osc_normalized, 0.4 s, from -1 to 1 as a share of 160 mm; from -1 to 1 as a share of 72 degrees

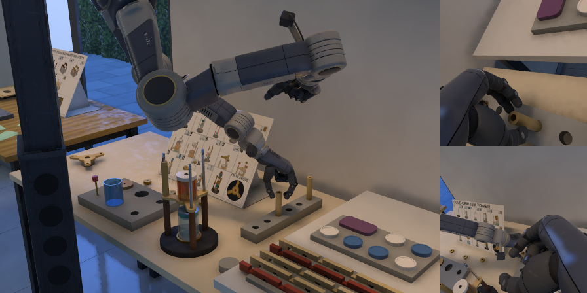R 384 -323 471, -44 63 -64, 82 57 0, 13, tips 15 27 124, 16 67 125, 6 43 74, -10 40 66, -21 39 59. L 514 -91 100, 0 0 -100, -95 33 0, 25, tips 15 -28 124, 24 -68 125, 7 -68 125, -10 -40 66, -22 -39 60. Base. Camera -110 -1365 772, 31 89 -35, 94 -34 -2

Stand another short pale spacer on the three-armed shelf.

[0.000, 0.000, 0.000, 0.000, 0.000, 0.000, 0.72, 0.000, 0.000, 0.000, 0.000, 0.000, 0.000, 0.000, 0.000, 0.000, 0.000, 0.000, 0.000, 0.000, 0.000, 0.000, 0.000, 0.000, 0.000, 0.000, 0.000, 0.000, 0.46, 0.000, 0.037, 0.009, 0.002, -0.006, 0.005, 0.000, -0.010, 0.007, -0.003, 0.000, 0.010, 0.000, 0.000, 0.000, 0.000, 0.000, 0.000]
